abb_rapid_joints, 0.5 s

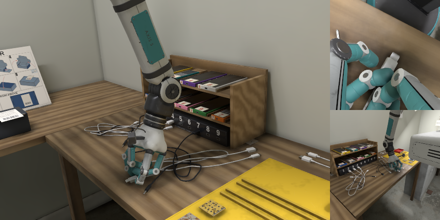R joints 8 64 98 -9 45 -70, 440 -81 -3, -45 -5 -89, 29 93 -20, 22, tips 0 -28 136, -21 7 91, 11 13 130, 13 0 116, 10 -11 115. Torso joints 808. Base. Camera 159 -779 459, 45 82 -34, 86 -50 -7
MoveAbsJ [8.0,63.8,98.1,-9.1,44.8,-69.9], vmax, fine, tool0;
g_MoveTo 22.4;
Set_thumb [0.0,-27.7,135.5];
Set_index [-20.9,6.8,91.3];
Set_middle [10.8,12.9,130.0];
Set_ring [13.0,0.1,116.2];
Set_little [10.3,-10.5,115.4];
Set_torso [808.4];
Set_base [0.0,0.0,0.0];

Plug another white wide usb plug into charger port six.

MoveAbsJ [8.0,64.0,98.0,-9.1,44.7,-70.0], vmax, fine, tool0;
g_MoveTo 0.4;
Set_thumb [0.0,-9.9,127.0];
Set_index [-20.1,6.7,93.3];
Set_middle [6.9,9.0,125.3];
Set_ring [12.4,-5.6,111.1];
Set_little [12.8,-4.8,110.4];
